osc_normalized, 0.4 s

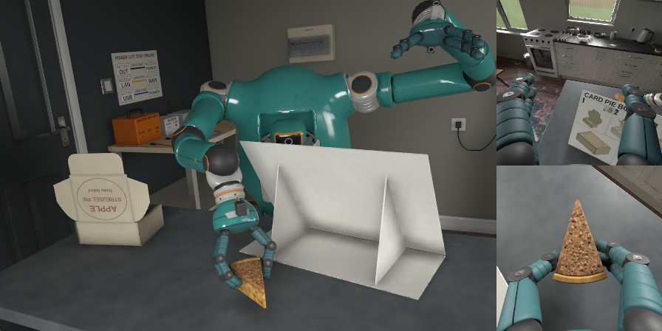R 727 -31 57, 47 26 -84, 48 -88 0, 44, tips 0 -31 145, 12 28 146, -12 32 146. L 528 338 434, 94 -13 -31, -13 -99 2, 126, tips 0 75 145, 12 -74 147, -12 -74 147. Base. Camera 1454 126 471, -95 -18 -26, -17 98 -9

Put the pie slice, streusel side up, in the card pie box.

[-0.032, -0.060, 0.020, 0.000, 0.000, 0.000, 0.55, 0.000, 0.000, 0.000, 0.000, 0.000, 0.000, 0.000, 0.000, 0.000, 0.000, 0.000, 0.000, 0.000, 0.000, 0.000, -1.00, 0.000, 0.000, 0.000, 0.000, 0.000, 0.000, 0.000, 0.000, 0.000, 0.000, 0.000, 0.000]
